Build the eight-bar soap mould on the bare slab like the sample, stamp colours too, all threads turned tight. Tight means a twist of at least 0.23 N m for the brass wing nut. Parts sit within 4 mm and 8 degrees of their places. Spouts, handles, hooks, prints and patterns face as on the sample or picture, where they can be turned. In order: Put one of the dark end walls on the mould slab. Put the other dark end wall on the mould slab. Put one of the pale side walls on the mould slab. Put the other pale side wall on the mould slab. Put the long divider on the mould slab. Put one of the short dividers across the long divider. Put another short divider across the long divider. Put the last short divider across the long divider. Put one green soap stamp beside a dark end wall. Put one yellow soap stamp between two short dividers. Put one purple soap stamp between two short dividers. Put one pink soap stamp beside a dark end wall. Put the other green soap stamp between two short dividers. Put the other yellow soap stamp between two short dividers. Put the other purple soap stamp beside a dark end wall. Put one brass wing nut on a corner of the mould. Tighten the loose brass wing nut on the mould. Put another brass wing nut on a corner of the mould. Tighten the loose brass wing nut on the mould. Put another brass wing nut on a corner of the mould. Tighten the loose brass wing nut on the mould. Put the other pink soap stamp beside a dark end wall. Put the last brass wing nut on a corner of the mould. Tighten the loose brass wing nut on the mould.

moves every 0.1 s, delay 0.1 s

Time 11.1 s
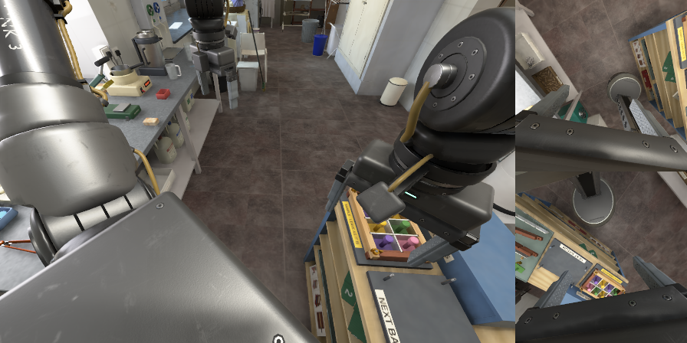C547 R545567283500600500427500568110e590478239 L478565379500600500573500432110e429488341 E543547

R500483500e501480503 L500483499e499480502
R500488499e501485503 L501488499e499485503
R500494499e500492502 L501494500e499493502
hold
hold
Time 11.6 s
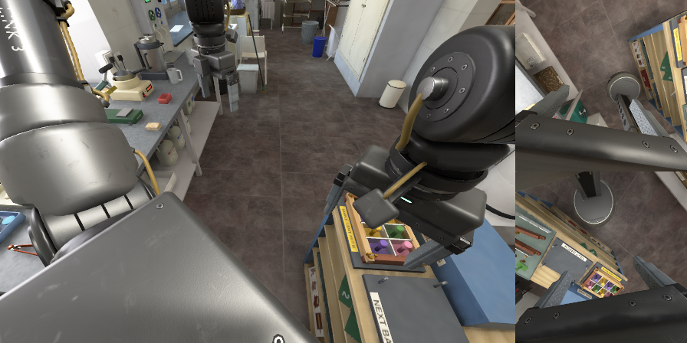C547 R545569283500600500427500568110e590479240 L478567379500600500573500432110e428489342 E543547

hold
hold
hold
E491501
E469502
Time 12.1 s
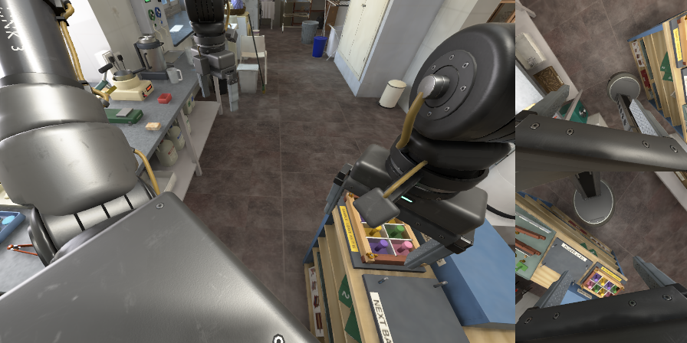C547 R545569284500600500426500568110e590479241 L477566379500600500574500432110e428489341 E542547

E439504
E406507
E378509
E357510
E346511
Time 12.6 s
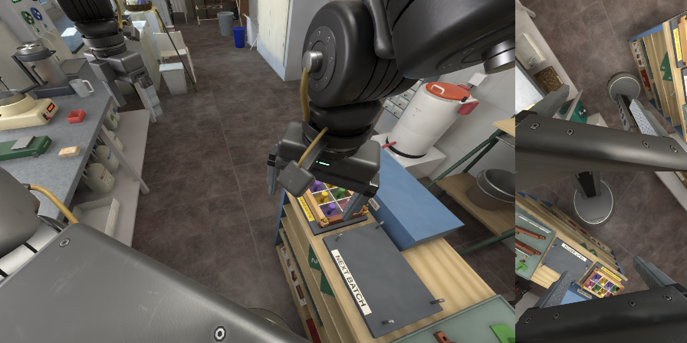C549 R521568296500600500405500532110e579478274 L421566356500600500595500467110e390488302 E519549

E344511
E352511
E371509
E398507
E432505
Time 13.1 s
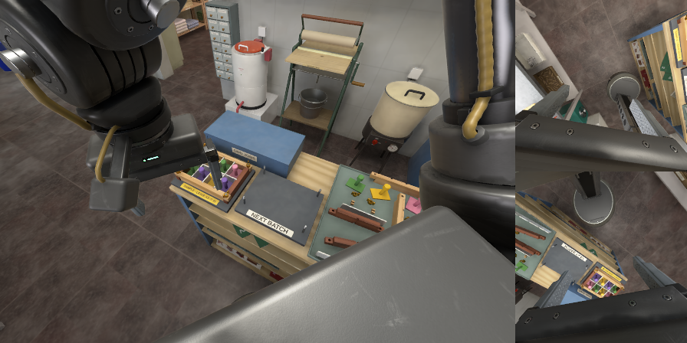C552 R471567289500600500410500457110e527477315 L357565262500600500590500543110e374487202 E474552

hold
hold
hold
hold
hold
hold
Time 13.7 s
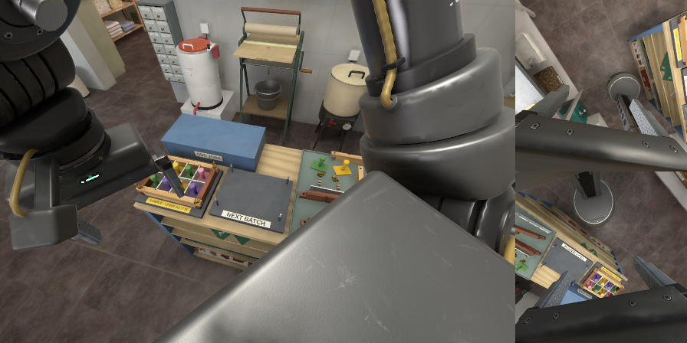C553 R461567283500600500419500441110e512477318 L354565236500600500581500559110e381487179 E464553

hold
R505509504500503500460
R510520510500507500460
R517535518500511500460
R522545524500515500500
R526553527500517500460
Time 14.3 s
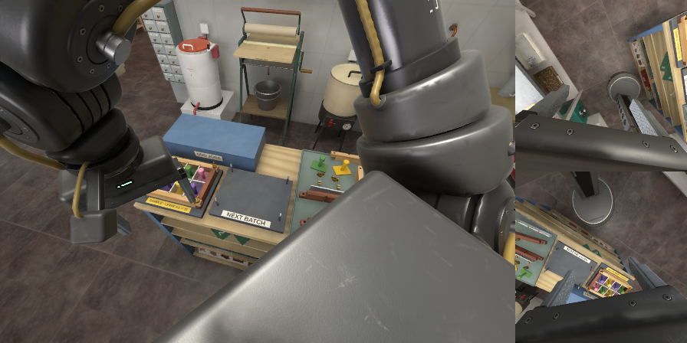C553 R466577288500600500413500451087e512481324 L354565236500600500581500559110e381487180 E464553

R527555528500518500460e496531532
R527555527500518500466e497533531
R527554526500518500500e498537531
R527555526500518500500e498543532
R527555527500519500500e501546532
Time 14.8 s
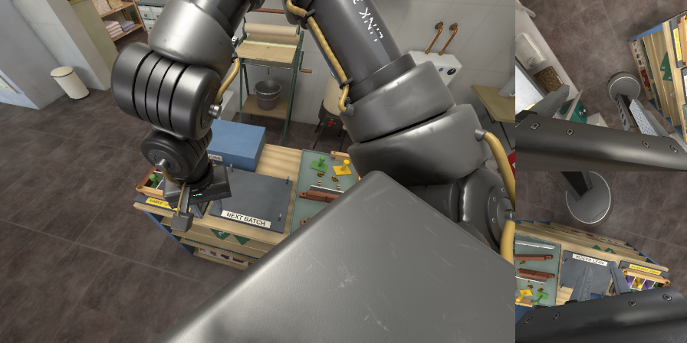C553 R481608302500600500401500484032e510502344 L354565236500600500581500559110e381487179 E464553

R529554527501519500500e505547531
R532554527501521500500e512550532
R536551525500522500500e519550529
R539549523500523500500
R544547521501525500500e540558531
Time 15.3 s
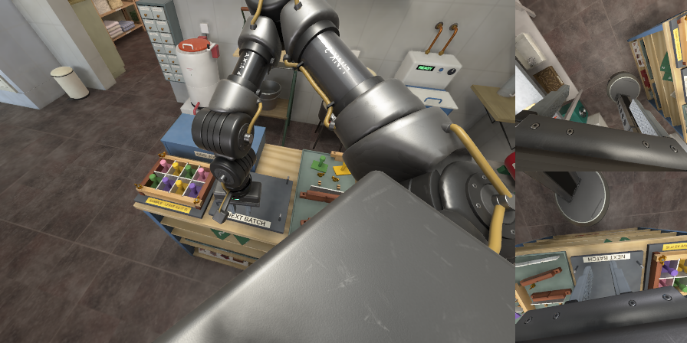C553 R497635315500600499402501521032e518527359 L354565236500600500581500559110e381487179 E464553

R547544520501526500500e554565529
R551541518501528500500e570565525 Le500500500
R555537516500530500500e580558516 L501499500
R558532513500531500500e586546507
R560527510501531500500e590538497
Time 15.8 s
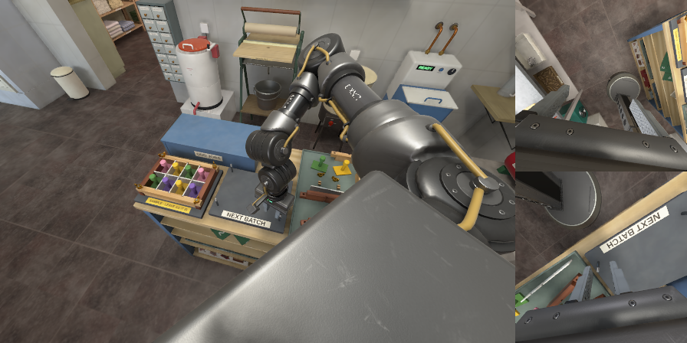C553 R523655323500600499424501565032e553557369 L354565235500600500581500559110e381487179 E464553

R562522507501532500500
R563518505501532500500e598520476
R564513503501532500500
R566510501500532500500
R562505498500530500500
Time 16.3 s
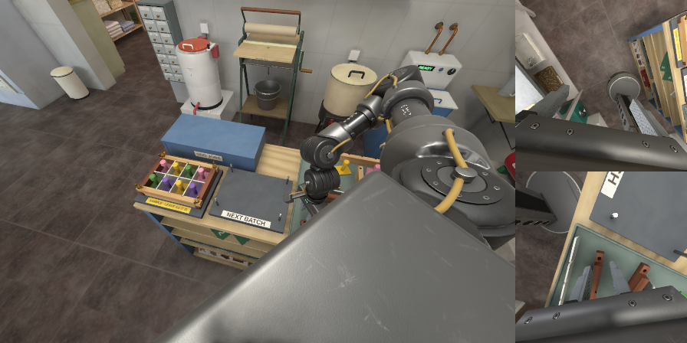C553 R552663326500600500465500594032e592565360 L354565235500600500581500559110e381487179 E464553

R557502497500527500500
R541500497501520500500
R525500498500513500500
R511500500500506500500
R503500501
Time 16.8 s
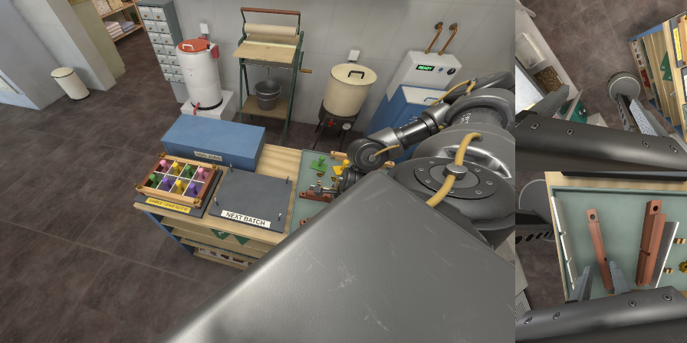C553 R573664325500600500501500600032e622559340 L354564236500600500581500559110e381487179 E464553

hold
hold
hold
R500508499
R499516499
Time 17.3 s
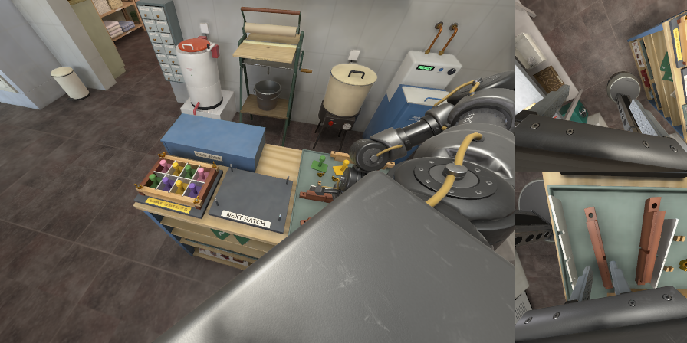C553 R573664325500600500501500600032e623559339 L354564236500600500581500559110e381487179 E464553

R499524500
R499526501
R500524500500500501500
R500519499
R500514499
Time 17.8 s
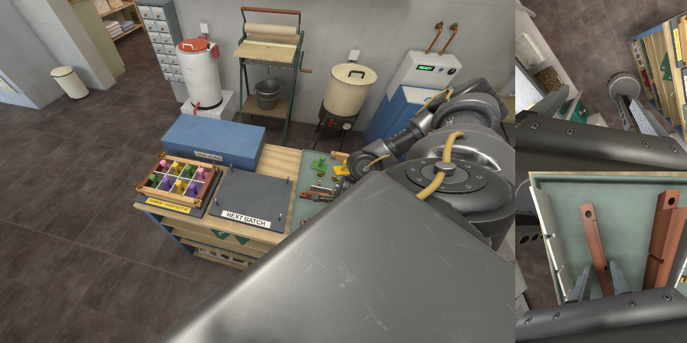C553 R573676325500600500501500600032e619564342 L354565235500600500581500559110e381487179 E464553

R500511500
hold
hold
hold
R500500500
hold
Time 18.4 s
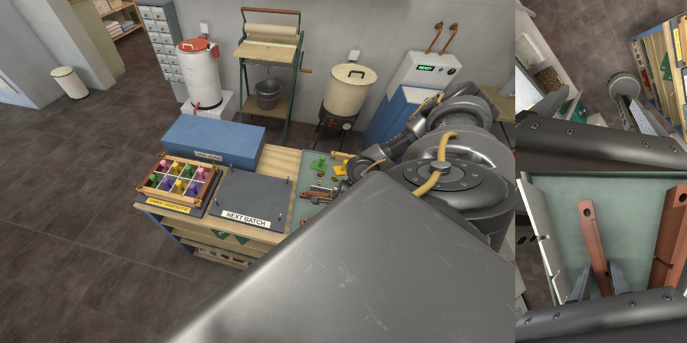C553 R573680325500600500501500600032e617566344 L354565235500600500581500559110e381487179 E464553

R500500500500500500468
hold
hold
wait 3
R500494500
R500484500
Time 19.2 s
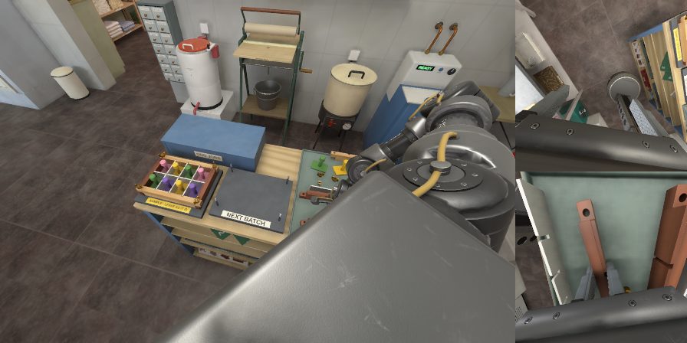C553 R573679325500600500501500600020e618566343 L354564235500600500581500559110e381487179 E464553

R498468501500501500500
R494453501500503500500
R481453506500509500500
R464466514500518499500
R450483521500525499500
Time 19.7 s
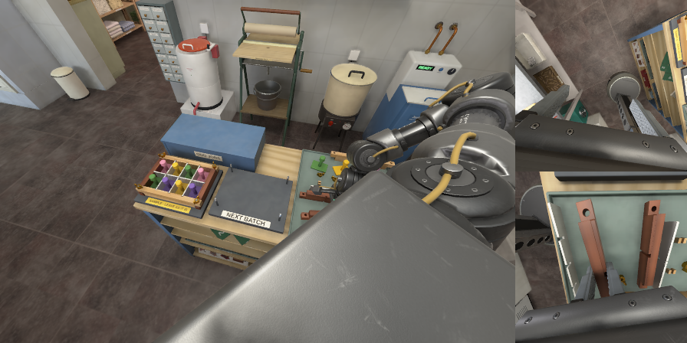C553 R570663326499600500507500600020e621560341 L354564236500600500581500559110e381487179 E464553

R442493524500528499500
R442499523500528500500
R444499522500528500500e437501532
R445499521500528500500
R445499521501528500500
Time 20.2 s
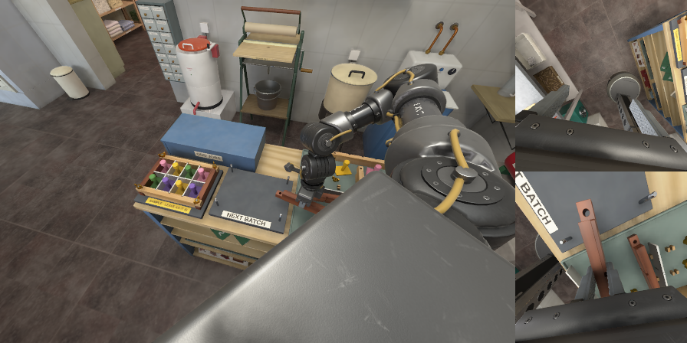C553 R544659336500600500551500586020e594563359 L354565235500600500581500559110e381487178 E464553

R445499520501528500500
R444499521500528501500
R444500522500528501500
R446500522500528500500
R446499521501528500500e451499503
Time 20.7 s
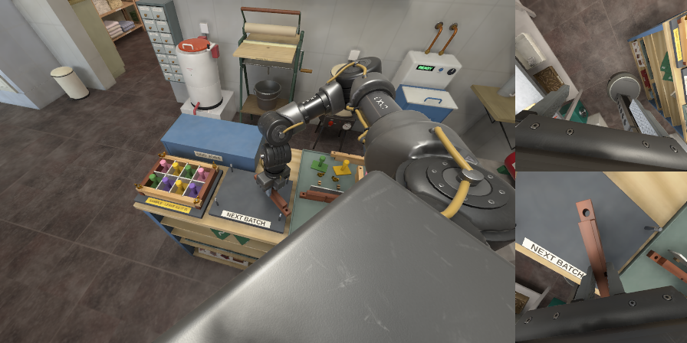C553 R516659348500600500585500552020e566563368 L354565235500600500581500559110e381487179 E464553

R445499521501527501500e451500500
R444499521501527501500e453500498
R445499522500528500500
R447499521500527500500
R450499520501525501500
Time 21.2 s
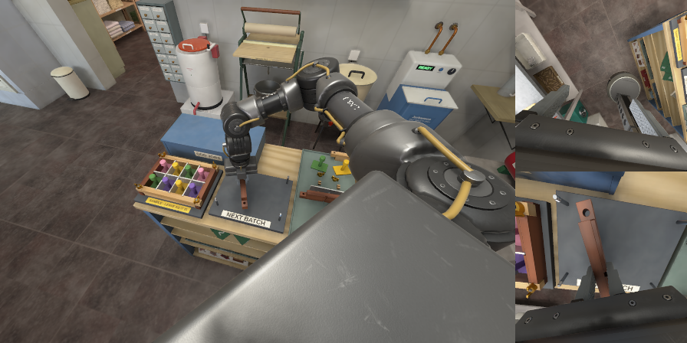C553 R485658360501600500600499501020e537564367 L354564235500600500581500559110e381487179 E464553

R460499516501520501500
R474499511501514500500
R485500506500508500500
hold
hold
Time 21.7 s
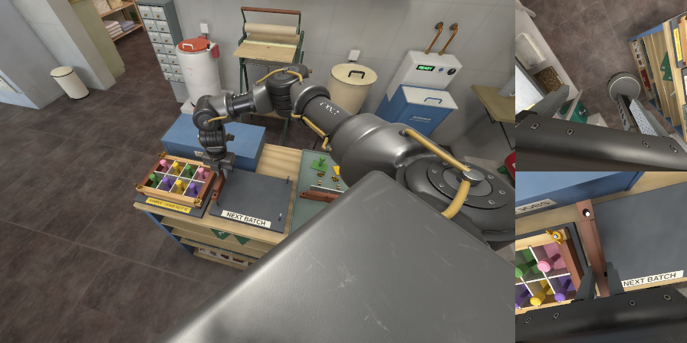C553 R470658366500600500597500474020e525565363 L354564236500600500581500559110e381487179 E464553

hold
hold
R500502500
R500504500
R500506500
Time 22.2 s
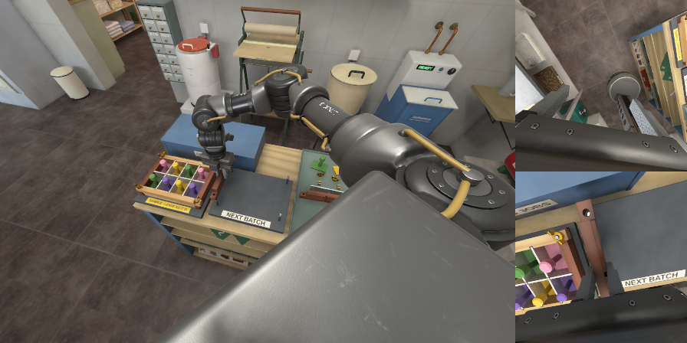C553 R469659366500600500597500474020e525566363 L354564235500600500581500559110e381487179 E464553

R500507500
R501507500
R501506500
R500504500
hold
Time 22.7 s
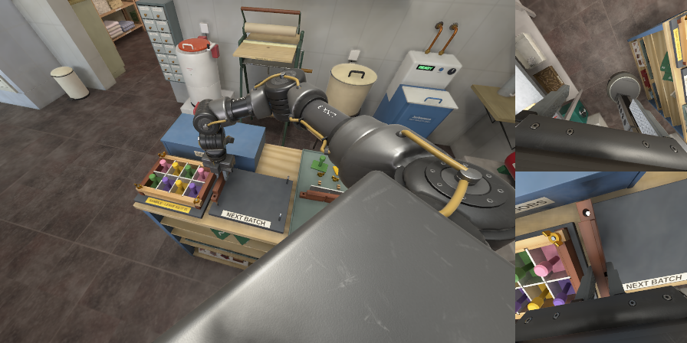C553 R470662366500600500597500474020e524568363 L354564235500600500581500559110e381487179 E464553

hold
hold
R500502500
R499505500
R499507500
R499507500
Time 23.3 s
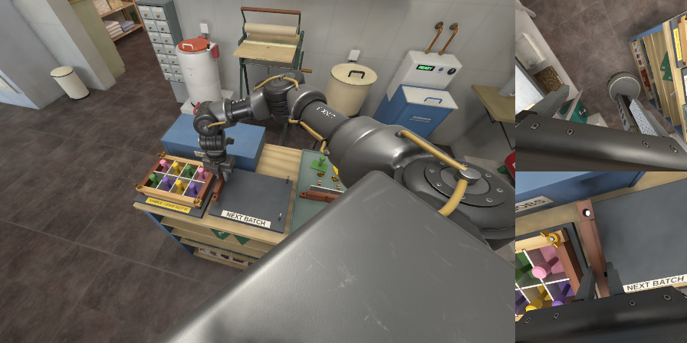C553 R469664366500600500597500474020e524569362 L354564235500600500581500559110e381487179 E464553

hold
hold
R500502500
hold
hold
R500499500
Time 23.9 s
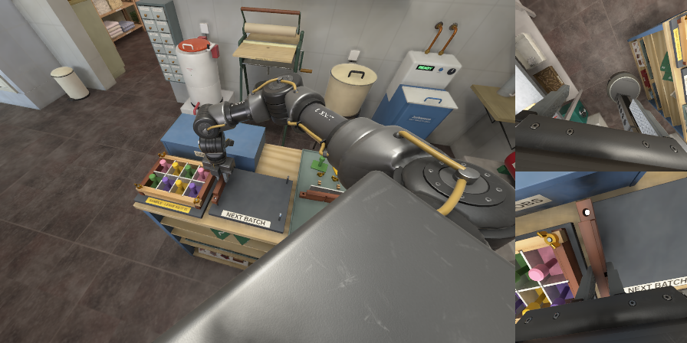C553 R469665366501600501597500474020e523570362 L354564236500600500581500559110e381487179 E464553

R500497500
R500497501
R501498502
R499499501
R498500500
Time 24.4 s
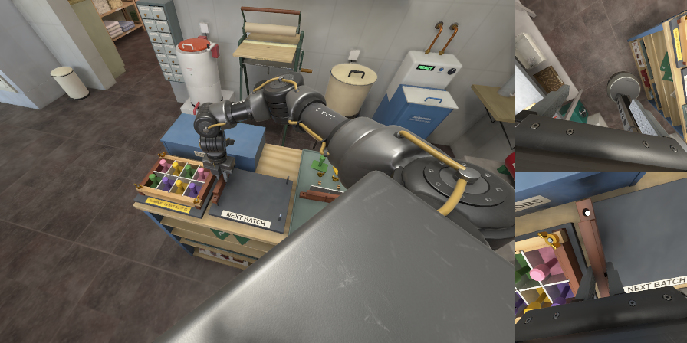C553 R469665366500600500597500474020e524569362 L354564235500600500581500559110e381487179 E464553

R498500499
R498500498
R499500498
R500500498
R502500499
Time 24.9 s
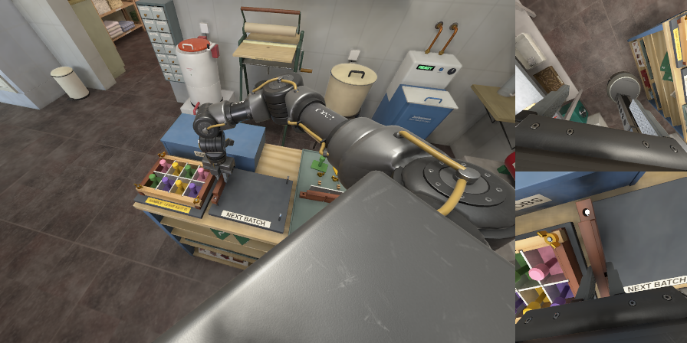C553 R469665366501600500597500474020e523570362 L354564235500600500581500559110e381487179 E464553

R502500501
R501500502
R499500503
R499501501
R499502499
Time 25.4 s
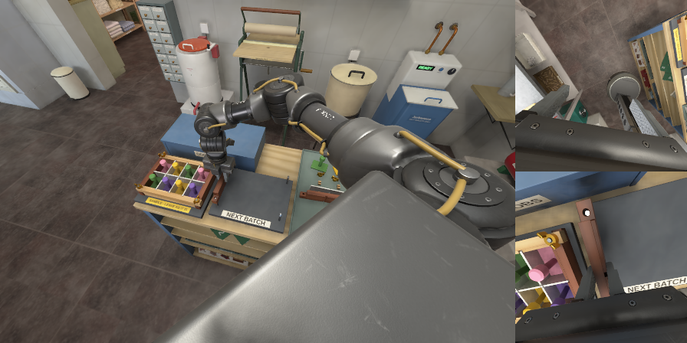C553 R469665366500600500597500474020e523570362 L354564236500600500581500559110e381487179 E464553

hold
hold
hold
hold
R500504500
R500510500
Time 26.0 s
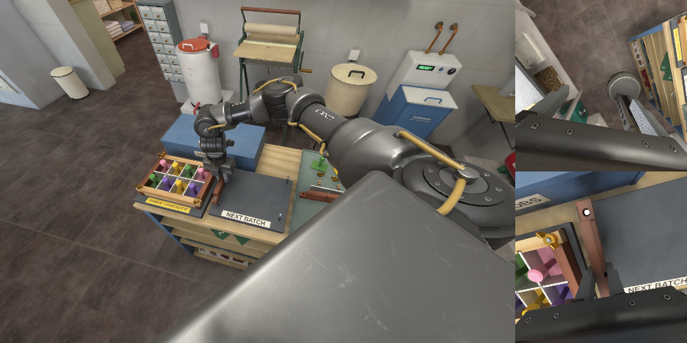C553 R469666366500600500597500474020e523570362 L354564235500600500581500559110e381487179 E464553

R500514500
R499513500
R499513500
R499512500
R499510500
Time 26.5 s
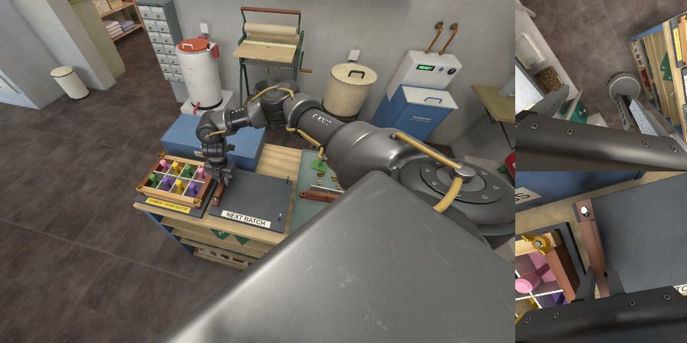C553 R469673366500600500597500474020e522575360 L354564235500600500581500559110e381487179 E464553

R499507500
R499504500
hold
hold
R499501500501500500512
hold
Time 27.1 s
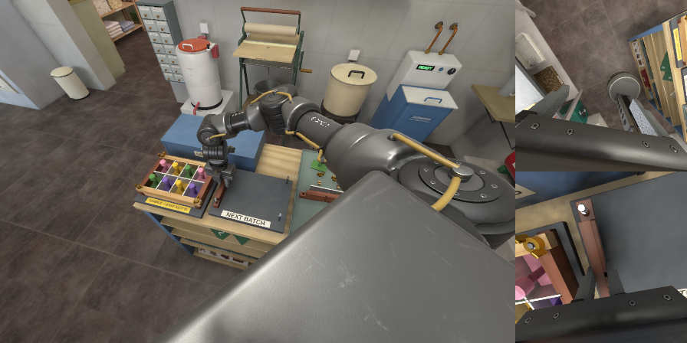C553 R469675366500600500597500474020e521576360 L354564236500600500581500559110e381487179 E464553

hold
hold
hold
hold
hold
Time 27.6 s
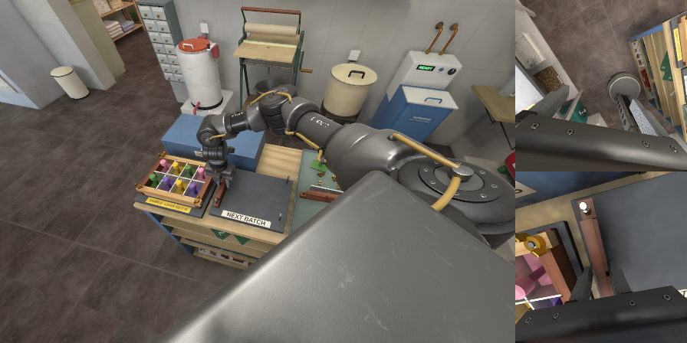C553 R469675366500600500597500474032e522576360 L354564235500600500581500559110e381487179 E464553

hold
R500489500500500500497
R501476500500499500500
R505460500500497500500e512472511
R514454498500494500500e519466514
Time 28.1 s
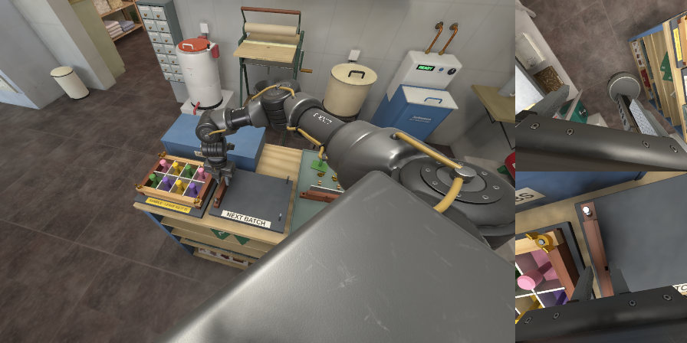C553 R470667366500600501597500476029e524571362 L354564235500600500581500559110e381487179 E464553

R532466496500487500500e534474515
R549484493500480500500
R559497493499475499500
R560500493499474499500
R559500493499474500500
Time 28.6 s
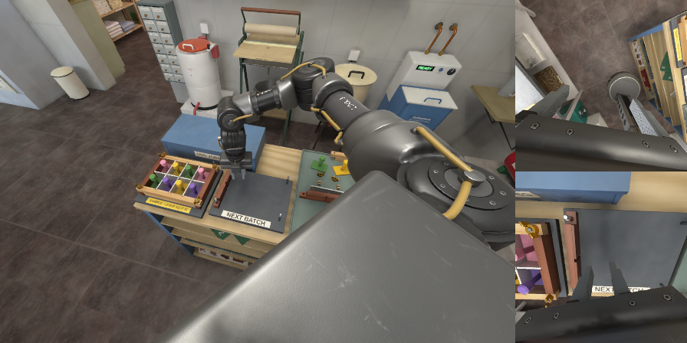C553 R489658364500600501600500505029e541563368 L354565236500600500581500559110e381487179 E464553

R559501492500475500500
R559500492500475500500
R559500492500474499500
R558500493499474499500
R559501493499475499500
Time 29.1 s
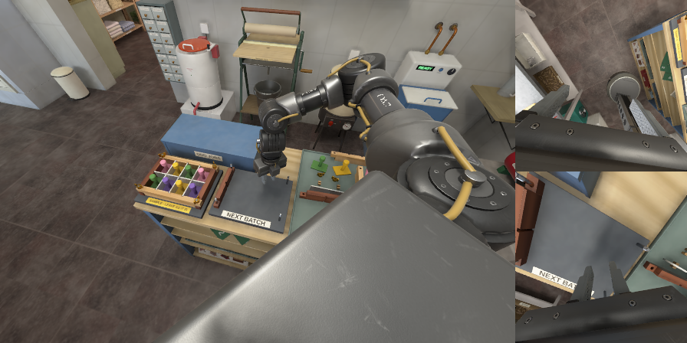C553 R522658359500600501585500552029e575561367 L354565236500600500581500559110e381487179 E464553

R559501492499475500500e556494483
R558500492500475500500e557491480
R559499492500474500500
R558500492500474500500
R558500493500474500500
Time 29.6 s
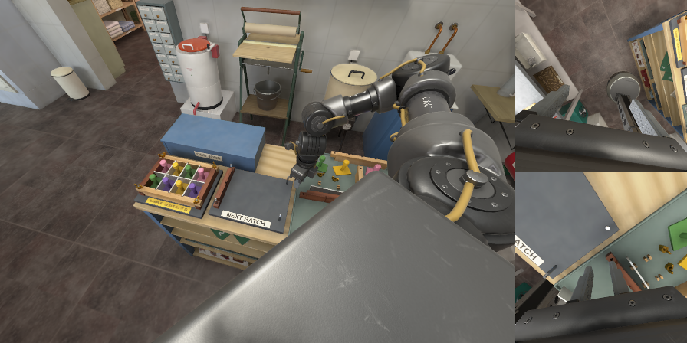C553 R551658355500600500555500584029e604557355 L354565235500600500581500559110e381487179 E464553

R558501493500475500500
R553505493500477499500
R546510494500480499500
R529514497500486500500
R513515499
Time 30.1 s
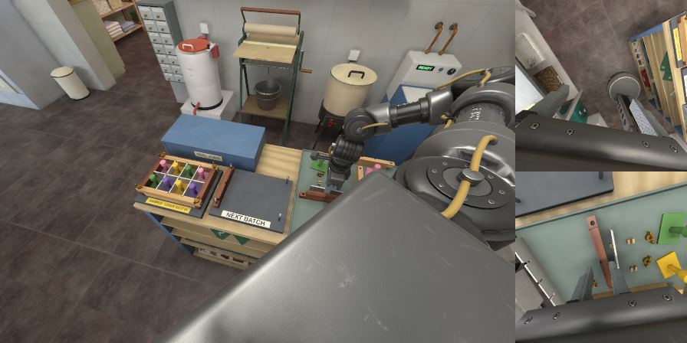C553 R574661353500600500523500597029e622556341 L354564236500600500581500559110e381487179 E464553

R502511500500498500500
hold
hold
hold
hold
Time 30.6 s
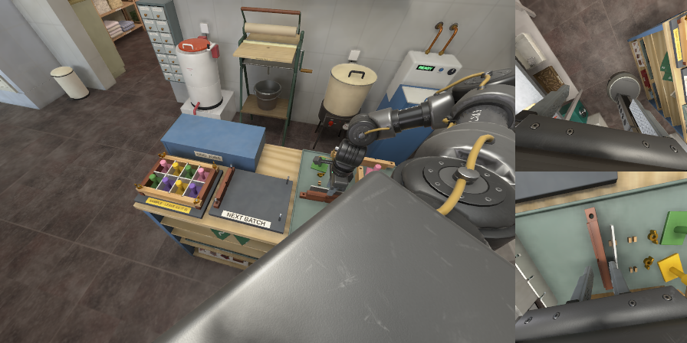C553 R576664352500600500520500598029e623556340 L354565235500600500581500559110e381487179 E464553

R500511500
R500523500
R501531500
R500529500
R500524500
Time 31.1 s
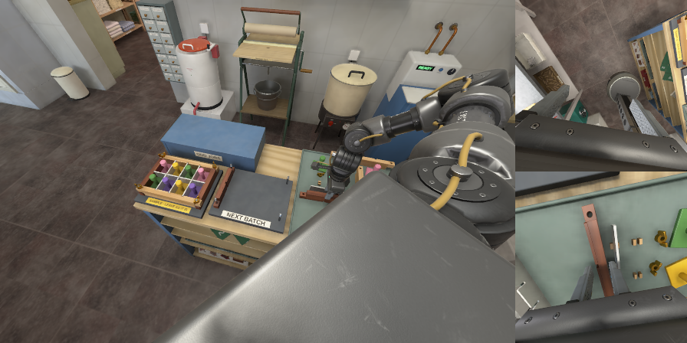C553 R576675352500600500520500598029e619560344 L354565235500600500581500559110e381487179 E464553

R500517500
R500509500
hold
R500500500
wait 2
R500500500500500500471
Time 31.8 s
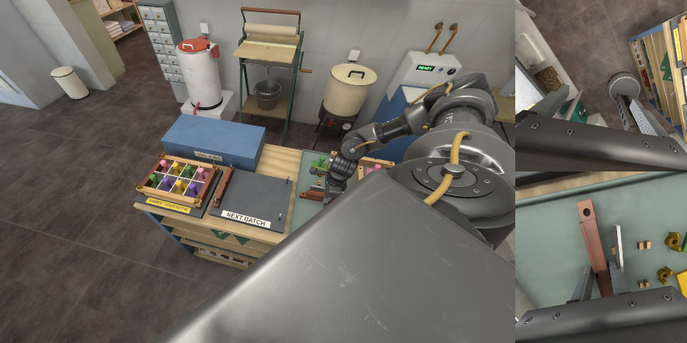C553 R576680352500600500520500598029e616562345 L354565235500600500581500559110e381487179 E464553

hold
hold
hold
R500493500
R500482500
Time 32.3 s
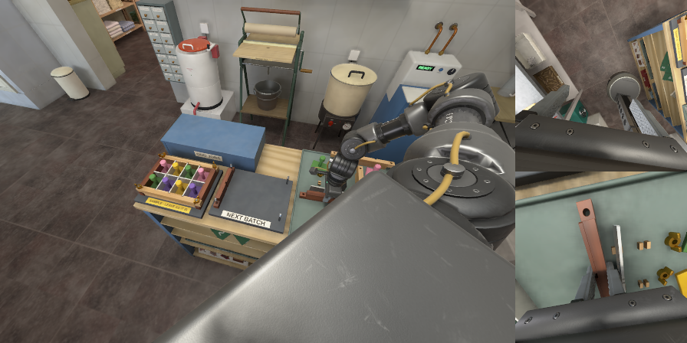C553 R576679352500600500520500598020e617562345 L354565235500600500581500559110e381487179 E464553

R498466500500502500500
R495453498500506500500
R485454498500515500500
R473468497500528500500
R463483498499538499500
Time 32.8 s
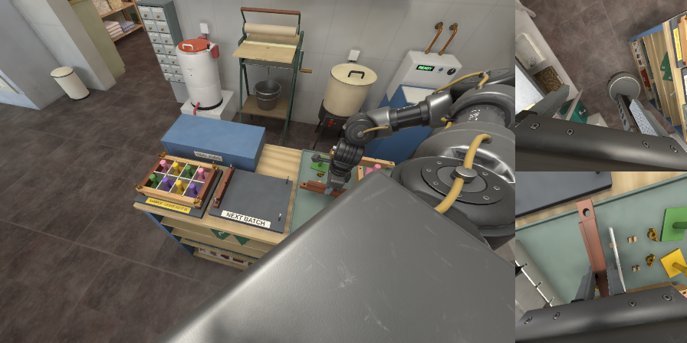C553 R571660352499600501540500592020e621557342 L354564236500600500581500559110e381487180 E464553

R459493498499542499500e467504529
R458498498500542500500e463504529
R460500497500542500500e463503527
R460499496500543501500
R461499496500543500500
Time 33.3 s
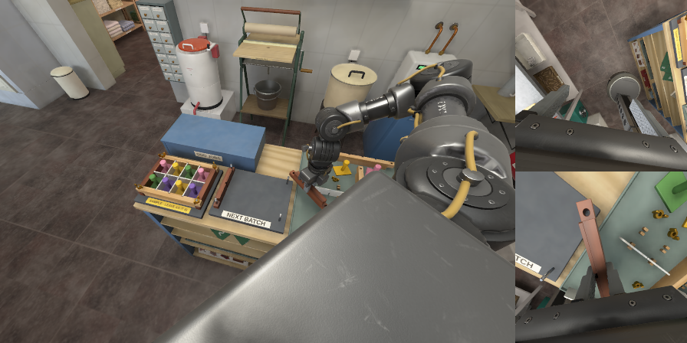C553 R553659350500600500587500549020e607558353 L354565235500600500581500559110e381487179 E464553

R461499496500542500500
R461500497500541500500
R467500498500535500500
R476500498500526500500
R487500498500515500500
